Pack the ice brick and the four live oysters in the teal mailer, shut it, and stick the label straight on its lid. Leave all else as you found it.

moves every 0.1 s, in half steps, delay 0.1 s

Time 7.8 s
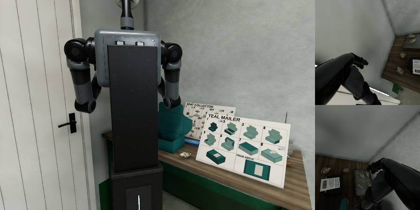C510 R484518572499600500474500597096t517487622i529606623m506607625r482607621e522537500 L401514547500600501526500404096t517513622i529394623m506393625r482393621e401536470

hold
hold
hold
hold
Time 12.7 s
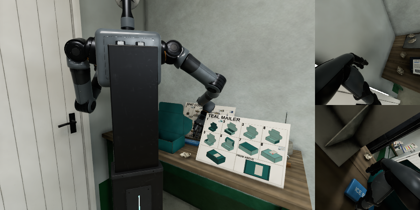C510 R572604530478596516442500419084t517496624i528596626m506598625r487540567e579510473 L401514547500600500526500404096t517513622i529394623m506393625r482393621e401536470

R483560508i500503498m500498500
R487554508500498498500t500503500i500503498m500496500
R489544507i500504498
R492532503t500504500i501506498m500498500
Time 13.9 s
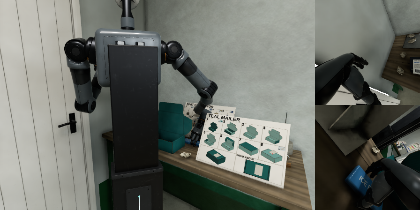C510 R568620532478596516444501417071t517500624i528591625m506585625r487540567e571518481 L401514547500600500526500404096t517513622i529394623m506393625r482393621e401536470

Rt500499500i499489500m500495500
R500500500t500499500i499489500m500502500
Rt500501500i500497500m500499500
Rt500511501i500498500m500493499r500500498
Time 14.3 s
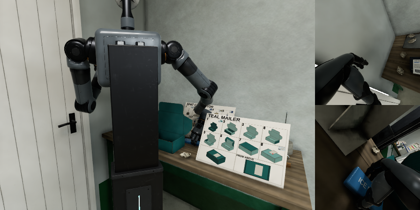C510 R568620532478596516444501417062t517499624i526579625m506577625r487540567e571519481 L401514547500600500526500404096t517513622i529394623m506393625r482393621e401536470

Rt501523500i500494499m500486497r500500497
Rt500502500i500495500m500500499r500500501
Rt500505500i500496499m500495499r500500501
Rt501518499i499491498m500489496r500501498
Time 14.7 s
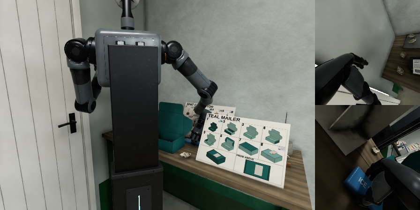C510 R568620532478596516444501417055t517504624i526576625m506575624r487540566e571519481 L401514547500600500526500404096t517513622i529394623m506393625r482393621e401536470

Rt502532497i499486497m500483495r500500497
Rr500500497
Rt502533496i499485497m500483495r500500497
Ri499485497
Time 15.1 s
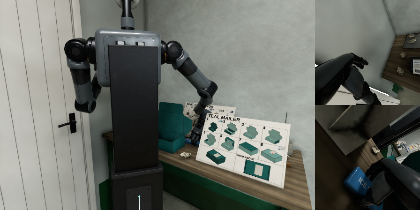C510 R568620532478596516444501417052t517505624i526574624m506573624r487540563e571519481 L401514547500600500526500404096t517513622i529394623m506393625r482393621e401536470

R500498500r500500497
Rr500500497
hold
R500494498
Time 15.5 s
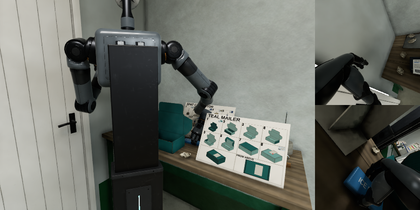C510 R568620532477596516444501417052t517505624i526574624m506573624r487541559e571519481 L401514547500600500526500404096t517513622i529394623m506393625r482393621e401536470

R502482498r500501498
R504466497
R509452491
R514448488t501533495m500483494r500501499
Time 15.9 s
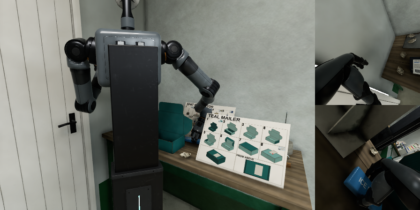C510 R569615532478596516444501417052t517505624i526574624m506573624r487542557e573517479 L401514547500600500526500404096t517513622i529394623m506393625r482393621e401536470

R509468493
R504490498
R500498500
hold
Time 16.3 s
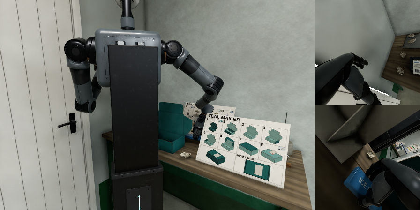C510 R571609530478596516444501417052t516505624i526574624m506573624r486542556e576513475 L401513547500600500526501404096t517513622i529394623m506393625r482393621e401536470

R495490507
R478460534498508500500
R458430561494516497500
R451416573495518495500
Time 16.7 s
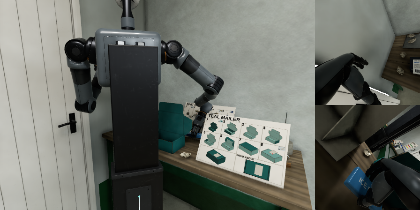C510 R568603536479596516440500420052t516505624i526574624m506573624r486542556e577512475 L402513547500600500526501404096t517513622i529394623m506393625r482393621e401536470

R449414572495520495500
R449414570495522495500
R450410566497522496500
R448408560498522498500
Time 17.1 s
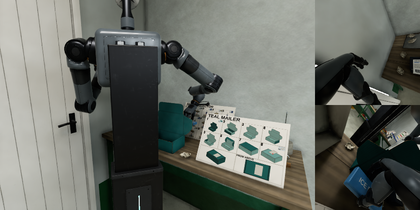C510 R557584552486598514428500430052t516505624i526574624m506573624r486542556e578510481 L401514547500600500526500404096t517513622i529394623m506393625r482393621e401536470

R447406554500522498500t503533496
R446404548502522500500
R443402541504522502500
R443402537506522503500e506484515
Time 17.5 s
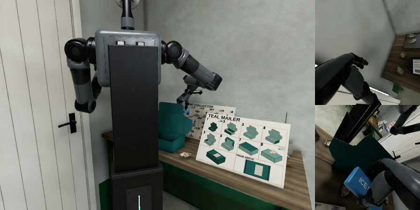C510 R545563564490598516417501444052t516505624i526574624m506573624r486542556e578507486 L401514547500600500526500404096t517513622i529394623m506393625r482393621e401536470

R445400536507520505500
R446398534509520507500
R451408526509520507500
R472446515505512505500
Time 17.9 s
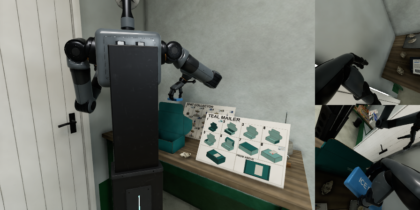C510 R533541572490597524409501458052t516505624i526574624m506573624r486542556e579504490 L401514547500600500526500404096t517513622i529394623m506393625r482393621e401536470

R491484505
hold
hold
hold
